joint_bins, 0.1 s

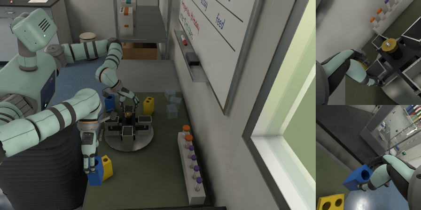R joints 133 97 -109 134 -147 145 -90, 388 -371 200, 1 1 -100, -4 -100 -1, 51, tips 13 8 105, 18 72 105, 3 72 105. L joints 101 43 -75 120 93 -113 136, 487 19 126, 1 0 -100, -100 -2 -1, 46, tips 13 -9 105, 18 -67 106, 4 -68 106. Torso joints 156. Base. Camera 548 -839 801, 7 79 -61, 100 -6 4

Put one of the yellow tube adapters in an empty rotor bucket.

133 112 129 121 141 125 137 116 128 128 128 128 128 128 128 128 128 119 138 138 125 121 141 96 175 128 129 128 128 127 128 128 127 128 128 128 128 128
